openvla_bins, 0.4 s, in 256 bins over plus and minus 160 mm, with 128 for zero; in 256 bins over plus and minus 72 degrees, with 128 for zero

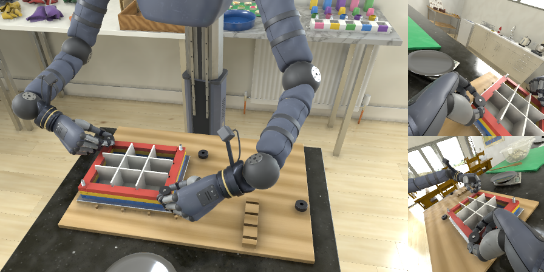R -261 8 901, 78 20 59, 40 56 -72, 9, tips 15 30 124, 16 65 125, 7 43 72, -10 40 63, -22 39 57. L -83 127 746, -64 10 76, 64 -49 60, 10, tips 15 -29 124, 15 -65 125, 7 -43 72, -10 -40 64, -21 -39 58. Base. Camera 635, -2 -78 -62

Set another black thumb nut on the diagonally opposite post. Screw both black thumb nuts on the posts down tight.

128 128 128 128 138 136 0 128 130 127 128 127 127 128 128 125 128 128 125 129 129 126 128 128 127 128 138 136 0 128 127 128 128 130 128 128 128 125 128 128 125 129 128 126 128 128 128
